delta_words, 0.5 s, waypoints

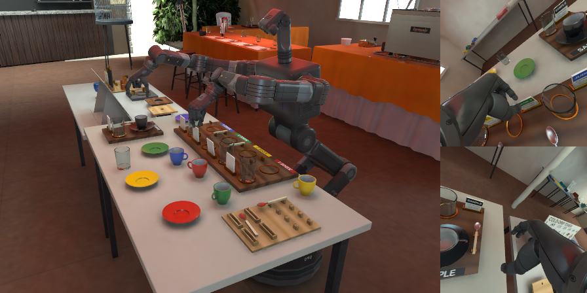R -402 469 1691, 0 100 0, -100 0 2, 72, tips 15 3 124, 24 90 125, 6 90 125, -10 40 66, -21 39 59. L -96 515 1397, -5 100 -5, 84 7 54, 4, tips 15 -32 124, 16 -57 126, 6 -44 67, -10 -42 59, -22 -40 54. Base. Camera 622, 1 40 91, 100 -1 0

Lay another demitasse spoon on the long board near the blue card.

R near 1 tipaway 0 close 1t500500500i500500500m500499500r500501500l501500500 L right 99 up 27 near 162 cw 30 tipright 1 open 12t500507500i499488499m500501507r500502507l501501505 B500500500
